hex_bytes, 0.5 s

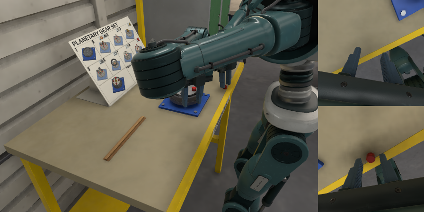R 278 537 976, 9 99 -10, 75 0 66, 34. L 89 432 675, -3 100 -1, 93 3 36, 40. Base. Camera 563, -2 55 83, 100 4 0

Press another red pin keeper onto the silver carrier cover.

8127FE888800800800E71800800800800800800A2E800800800
